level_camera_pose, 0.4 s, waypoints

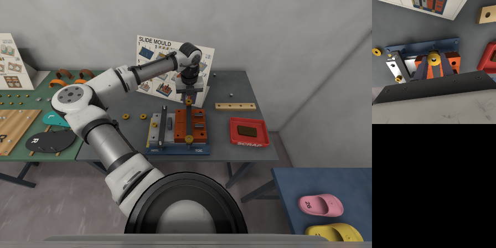R 13 500 488, 0 100 1, 99 0 10, 31. Base. Head 0 54. Camera 610, 0 81 58, 100 0 0
R503625372500600501599500510031 B500500500 E500500

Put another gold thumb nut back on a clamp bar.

R503625372499600501581501441043 E499500
